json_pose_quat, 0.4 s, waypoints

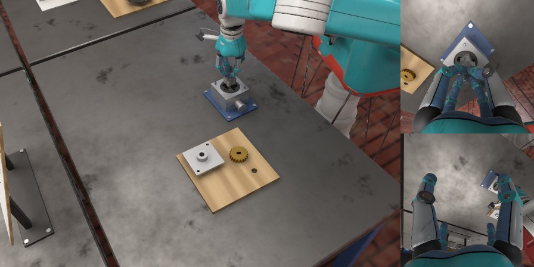R 487 -155 334, 0 0 -100, 0 100 0, 126, tips 0 -73 123, 72 0 123, 0 72 123, -72 0 123. L 399 2 116, 1 0 -100, 29 -96 0, 8, tips 0 10 123, 12 0 123, 0 -12 124, -10 0 123. Camera 626 788 800, -10 -64 -76, -98 21 -4
{"right": {"position": [0.487, -0.155, 0.334], "rotation": [0.001, 0.000, -1.000, 0.000], "gripper": 0.126, "thumb": [0.000, -0.073, 0.123], "index": [0.072, 0.000, 0.123], "middle": [0.000, 0.072, 0.123], "ring": [-0.072, 0.000, 0.123]}, "left": {"position": [0.399, 0.002, 0.116], "rotation": [0.001, -0.989, -0.148, -0.004], "gripper": 0.008, "thumb": [0.000, 0.010, 0.123], "index": [0.012, 0.000, 0.123], "middle": [0.000, -0.012, 0.124], "ring": [-0.010, 0.000, 0.123]}}

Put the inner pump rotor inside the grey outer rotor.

{"left": {"position": [0.400, 0.003, 0.112], "rotation": [0.006, -0.989, -0.149, 0.001], "gripper": 0.000, "thumb": [0.000, 0.003, 0.120], "index": [0.001, 0.000, 0.117], "middle": [0.000, 0.002, 0.117], "ring": [0.000, 0.000, 0.118]}}
